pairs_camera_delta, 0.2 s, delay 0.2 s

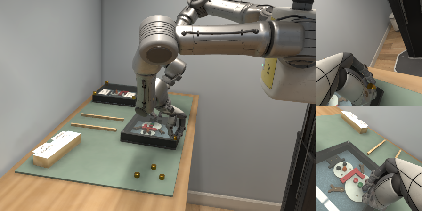R -3 41 1506, 10 98 16, -99 12 -6, 5, tips 17 40 134, 26 61 136, 7 61 135, -11 44 71. L 64 122 1313, -8 93 36, -76 18 -63, 9, tips 17 -38 134, 26 -63 135, 6 -64 135, -11 -46 61. Base. Camera 635, 6 -93 -35

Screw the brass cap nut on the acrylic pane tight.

R: position x=+1 y=+5 z=+3 rotation rx=-0.3 ry=+0.1 rz=-0.3 grip=+7 thumb thumb_x=+0 thumb_y=+0 thumb_z=+0 index index_x=+0 index_y=+0 index_z=+0 middle middle_x=+1 middle_y=+14 middle_z=+7 ring ring_x=+0 ring_y=+0 ring_z=+0 | L: position x=-1 y=-1 z=+3 rotation rx=-4.3 ry=+48.9 rz=+17.9 grip=-9 thumb thumb_x=+0 thumb_y=-18 thumb_z=-6 index index_x=-2 index_y=+10 index_z=-4 middle middle_x=+0 middle_y=+8 middle_z=-3 ring ring_x=+0 ring_y=+0 ring_z=+0 | base forward=+0 left=+0 turn_left=+0.0
